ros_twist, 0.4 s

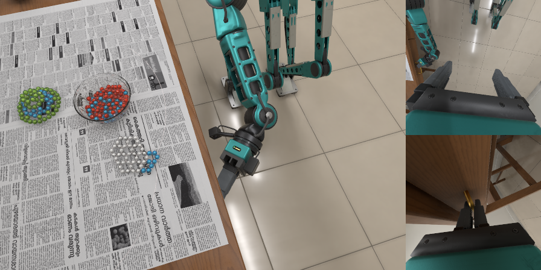R 652 -484 670, 67 -71 -20, 0 27 -96, 11. L 402 -79 1053, 0 0 -100, 0 100 0, 94. Camera 753 -544 1253, -40 11 -91, 28 96 0

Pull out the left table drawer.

right_twist: {linear: {x: -0.001, y: 0.153, z: -0.001}, angular: {x: 0.00, y: 0.00, z: 0.00}}
right_gripper: {position: 0.000}
left_twist: {linear: {x: 0.000, y: 0.000, z: 0.000}, angular: {x: 0.00, y: 0.00, z: 0.00}}
left_gripper: {position: 0.094}
